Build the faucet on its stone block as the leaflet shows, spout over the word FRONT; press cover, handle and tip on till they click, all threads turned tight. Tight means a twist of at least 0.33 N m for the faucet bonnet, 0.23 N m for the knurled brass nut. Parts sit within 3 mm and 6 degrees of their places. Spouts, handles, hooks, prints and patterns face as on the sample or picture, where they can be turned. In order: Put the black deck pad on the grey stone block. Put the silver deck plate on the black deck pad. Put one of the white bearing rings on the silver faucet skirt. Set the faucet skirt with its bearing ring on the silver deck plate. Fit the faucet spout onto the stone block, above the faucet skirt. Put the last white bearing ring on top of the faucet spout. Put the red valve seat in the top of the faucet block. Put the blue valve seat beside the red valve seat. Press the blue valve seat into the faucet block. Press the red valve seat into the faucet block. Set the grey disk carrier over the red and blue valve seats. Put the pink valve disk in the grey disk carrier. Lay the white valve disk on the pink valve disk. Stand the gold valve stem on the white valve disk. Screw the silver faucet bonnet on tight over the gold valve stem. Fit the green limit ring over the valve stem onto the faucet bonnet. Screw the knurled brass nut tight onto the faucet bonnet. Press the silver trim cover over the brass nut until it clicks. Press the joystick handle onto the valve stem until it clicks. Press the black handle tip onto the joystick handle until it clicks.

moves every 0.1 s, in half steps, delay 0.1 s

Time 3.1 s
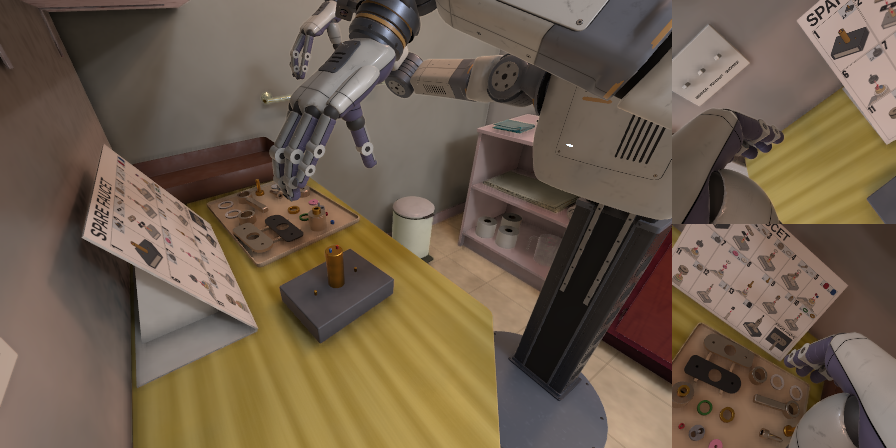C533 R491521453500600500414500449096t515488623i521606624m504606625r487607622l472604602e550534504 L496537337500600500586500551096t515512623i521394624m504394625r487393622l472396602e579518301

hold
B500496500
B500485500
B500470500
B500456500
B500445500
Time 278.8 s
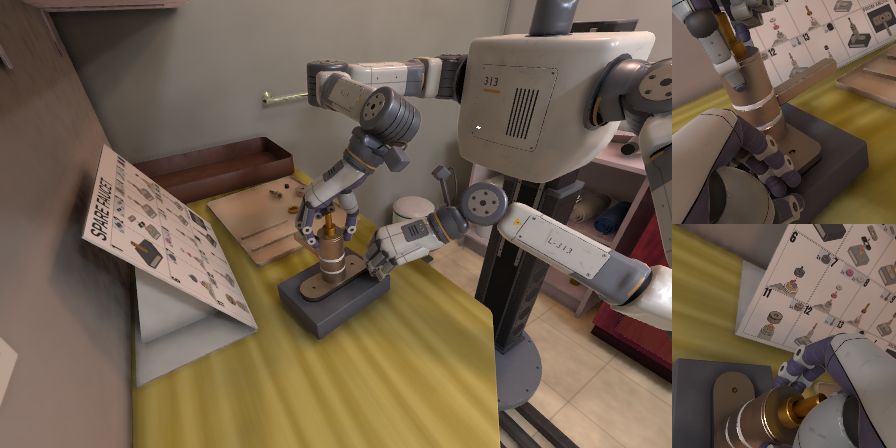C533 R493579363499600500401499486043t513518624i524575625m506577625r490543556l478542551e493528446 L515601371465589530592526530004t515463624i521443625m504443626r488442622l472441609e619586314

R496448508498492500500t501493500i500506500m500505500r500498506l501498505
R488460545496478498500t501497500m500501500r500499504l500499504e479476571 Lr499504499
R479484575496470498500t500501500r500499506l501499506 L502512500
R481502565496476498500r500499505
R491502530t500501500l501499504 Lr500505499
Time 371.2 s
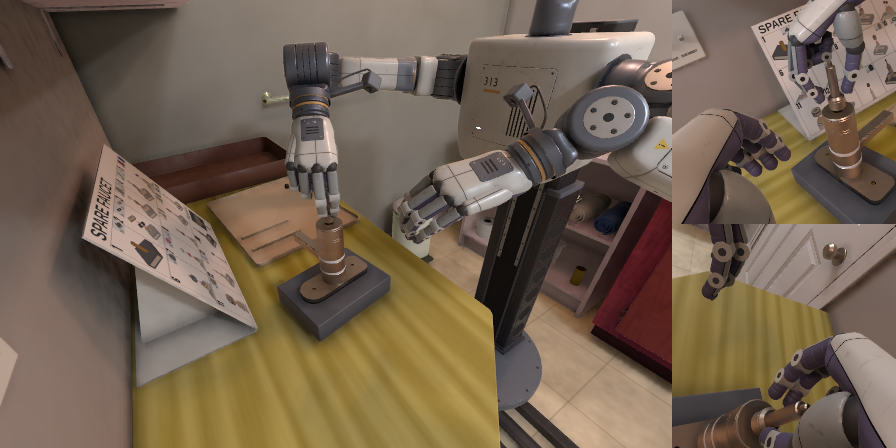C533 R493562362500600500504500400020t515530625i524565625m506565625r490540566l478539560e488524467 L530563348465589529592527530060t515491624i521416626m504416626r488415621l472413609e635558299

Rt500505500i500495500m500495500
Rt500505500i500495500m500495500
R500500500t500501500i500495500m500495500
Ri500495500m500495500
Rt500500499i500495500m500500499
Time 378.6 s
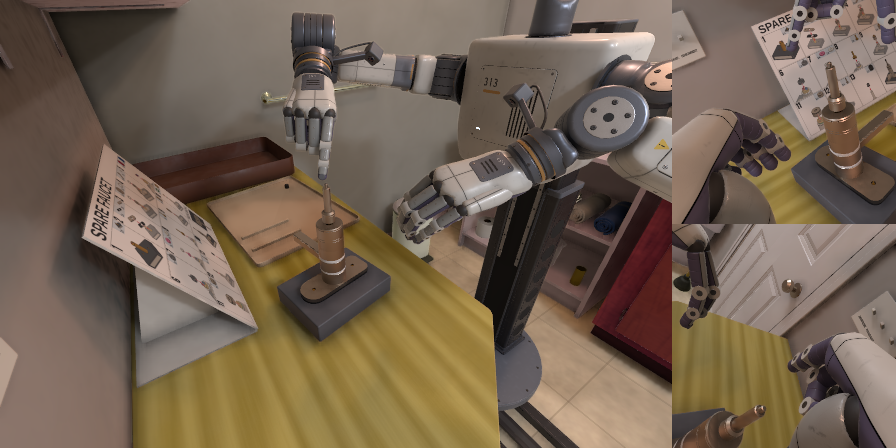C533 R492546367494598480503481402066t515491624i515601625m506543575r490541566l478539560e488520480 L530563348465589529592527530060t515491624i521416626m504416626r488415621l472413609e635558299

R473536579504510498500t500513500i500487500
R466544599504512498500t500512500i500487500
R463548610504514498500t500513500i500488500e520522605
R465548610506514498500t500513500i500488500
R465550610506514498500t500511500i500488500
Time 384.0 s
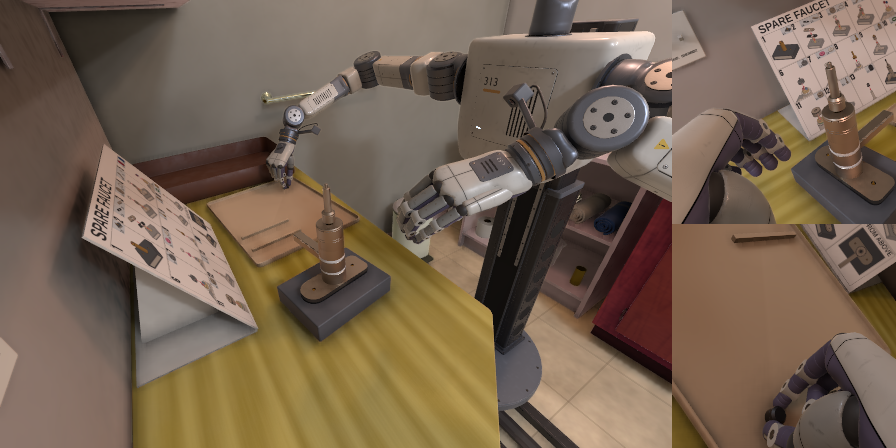C533 R450611492499600500451500413002t515535624i516560625m506544567r491540559l479539554e527534548 L530563348465589529592527530060t515491624i521416626m504416626r488415621l472413609e635558299

R503456488500498500500m500500497l500501498
R514440457500492500500r499501499
R527436423500488500500
R534438399500484500500m500501498r499501499l500501499
R535442390500484500500
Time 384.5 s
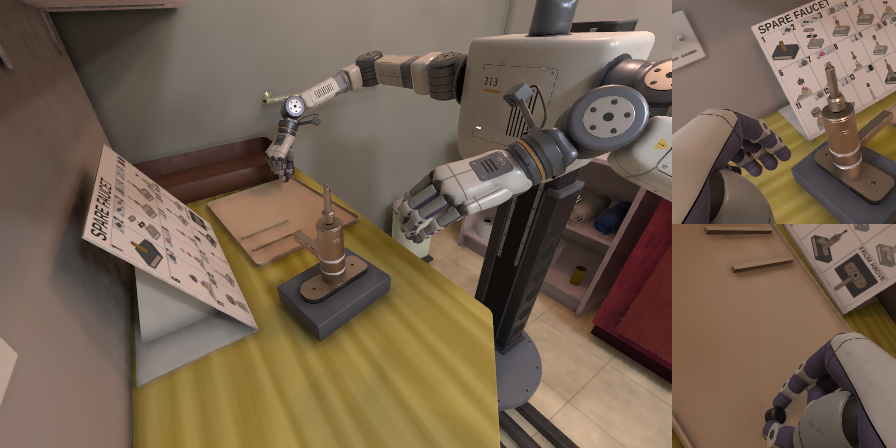C533 R452601485499600500455500411002t515535624i516560625m506544564r490542557l478541552e528533549 L531563348465589529591527530060t515491624i521416626m504416626r488415621l472413609e635558299

R535446388500482500500
R537446386498482500500
R537446388498482500500
R537446390498484500500e450496460 Le500502500
R535444388500484500500
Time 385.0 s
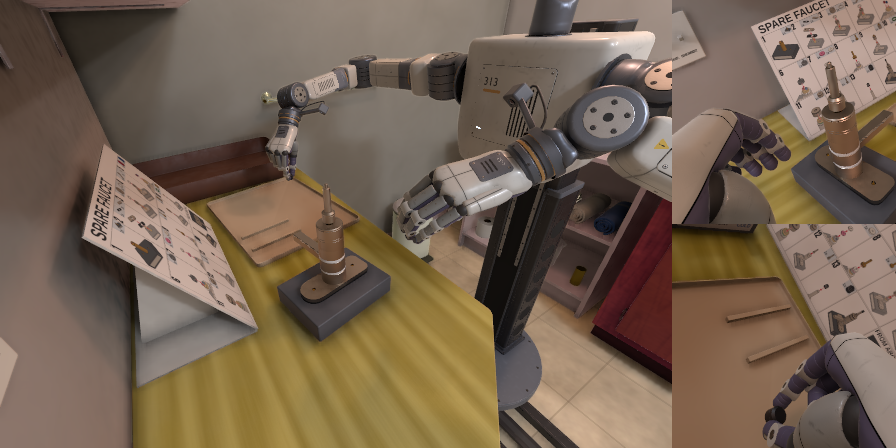C533 R461588458499600499468499405003t515535624i516560625m506545562r490542556l478542551e520534544 L530563348465589529592527530060t515491624i521416626m504416626r488415621l472413609e635558299

R535444388500484500500
R537446388500482500500
R537446388498482500500
R537446390498484500500
R537446390498484500500e445480420
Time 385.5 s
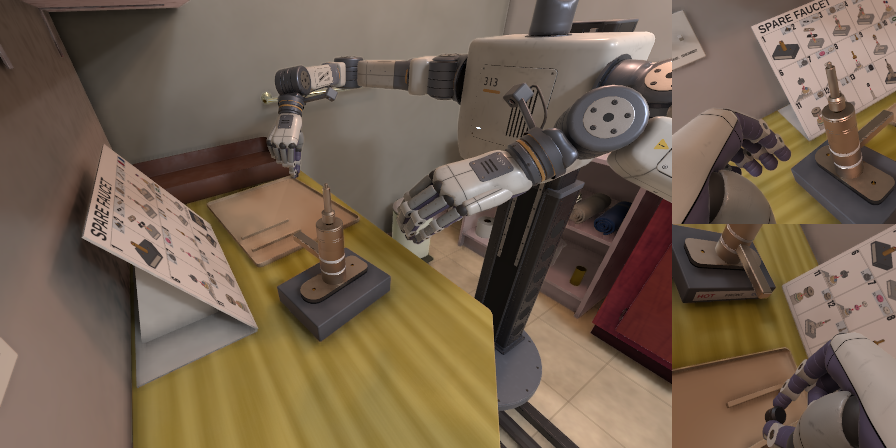C533 R470575432499600499481499402003t515535624i516560625m506545562r490542556l478542551e506532530 L530563348465589529592527530060t515491624i521416626m504416626r488415621l472413609e635558299

R537446388498484500500e446476412
R535444388498482500500e450472406
R535446388498484500500e456474404
R537446388498484500500e462470400
R537446390500484500500
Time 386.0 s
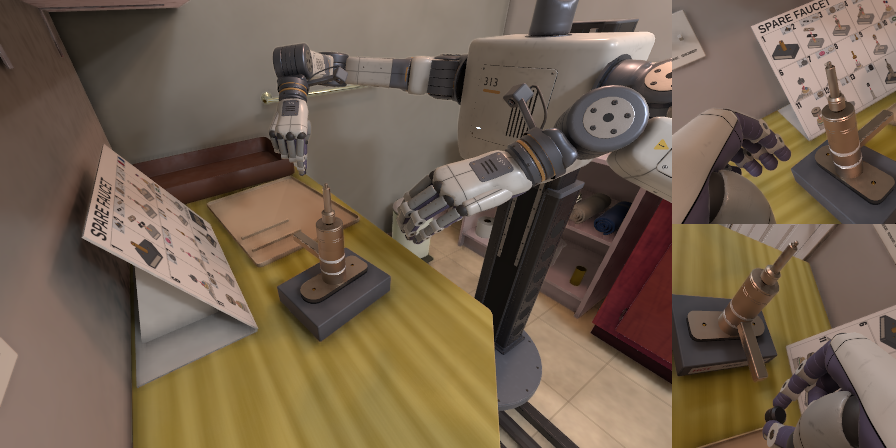C533 R478562405499600498495498400003t515535624i516560625m506545562r490542556l478542551e494527510 L530563348465589529592527530060t515491624i521416626m504416626r488415621l472413609e635558299

R537444388498482500500
R537444388498482500500
R537446388498484502500
R537450388500484502500e497468384
R536460392498484500500e505468390
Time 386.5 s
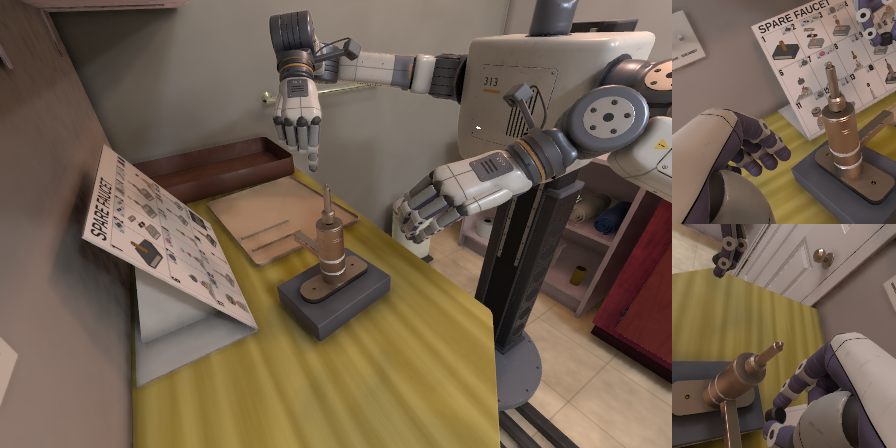C533 R487549379499600497509497400003t515535624i516560625m506545562r490542556l478542551e488520483 L530563348465589529592527530060t515491624i521416626m504416626r488415621l472413609e635558299

R527492423498488500500e505490422
R514522455498492500500e502508458
R503528486e499512486
Rt502511497r500501499e498510498
hold
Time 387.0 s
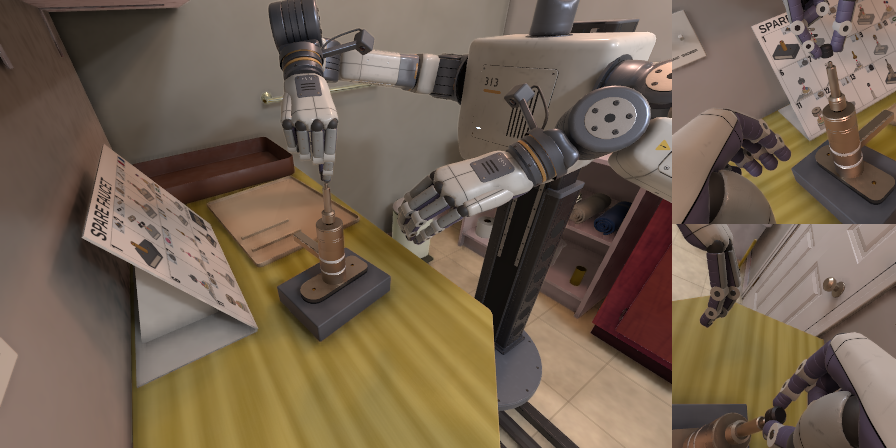C533 R493548362499600497518497402003t515535624i516560625m506545562r490542556l478542551e489518467 L531563348465589529592527530060t515491624i521416626m504416626r488415621l472413609e635558299

hold
hold
R500502498502500500500
R500504500
R500506500502500502500
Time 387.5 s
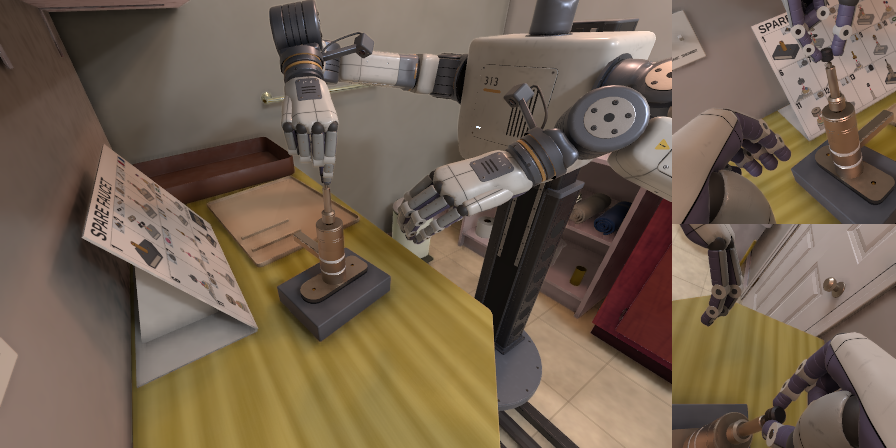C533 R493548362499600497518497402003t515535624i516560625m506545562r490543556l478542551e489519467 L531563348465589529591527530060t515491624i521416626m504416626r488415621l472413609e635558299

R500508500
R500510500
R500512500
R500512500
R500508500
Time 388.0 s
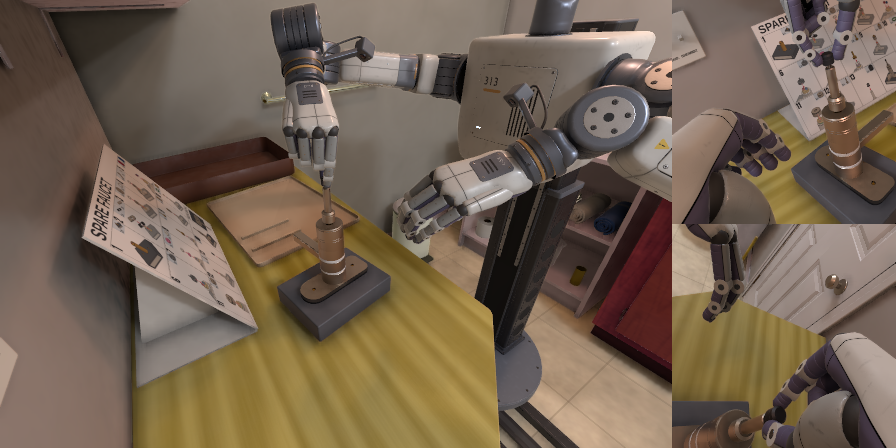C533 R493550363498600498518498402003t515535624i516560625m506545562r490543556l478542551e489520467 L531563348465589529591527530060t515491624i521416626m504416626r488415621l472413609e635558299

hold
hold
R500504500t502521492i503480492m500500502r500500501l500500501
R500508500t504534483i506468483
R500510500t506539479i508463479m500500501
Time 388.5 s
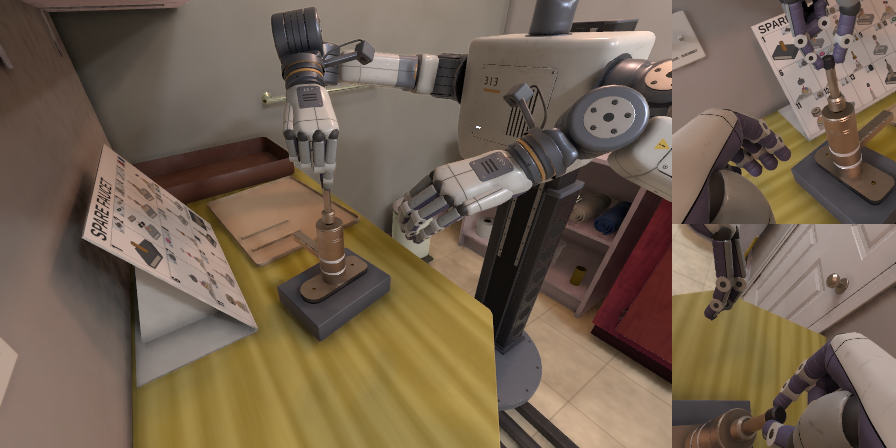C533 R493551363498600498518498402002t515535624i516559625m506545563r490543556l478542551e489520467 L531563348465589529591527530060t515491624i521416626m504416626r488415621l472413609e635558299

R500512500i508463478
R500510498m500500499
R500510498r500501499l501500499
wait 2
R500520500
R500528500
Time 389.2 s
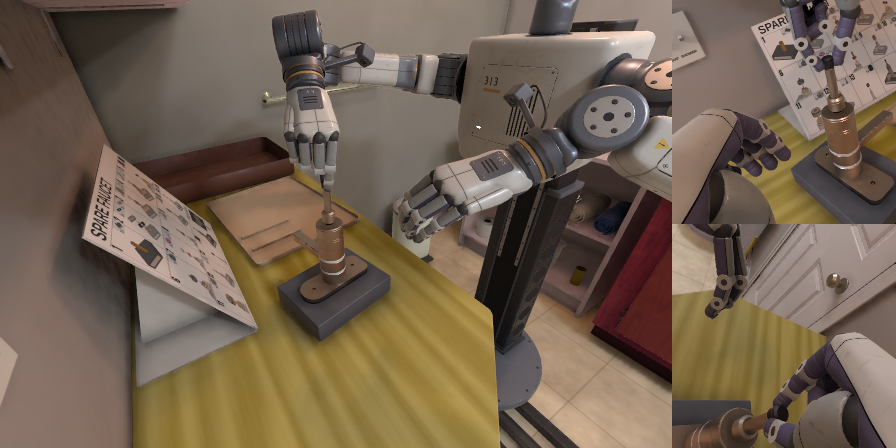C533 R493551363498600497518497402000t515536624i516559625m506545563r490543556l478542551e489520467 L531563349465589529591527530060t515491624i521416626m504416626r488415621l472413609e635558299

R500528500
hold
hold
R498512498
R498502498
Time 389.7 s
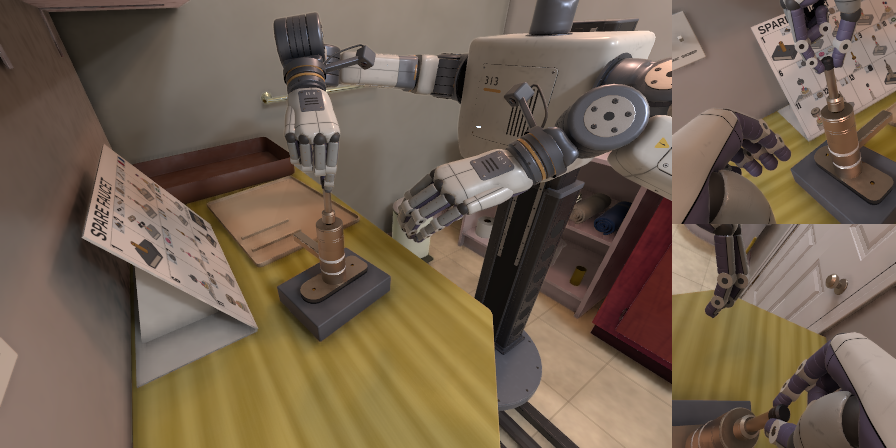C533 R493552363498600496517497402000t514537624i516559625m506545563r490543556l478542551e488521468 L531563349464589529591527530060t515491624i521416626m504416626r488415621l472413609e635558299

R498500498
hold
hold
Rt505538479
hold
hold
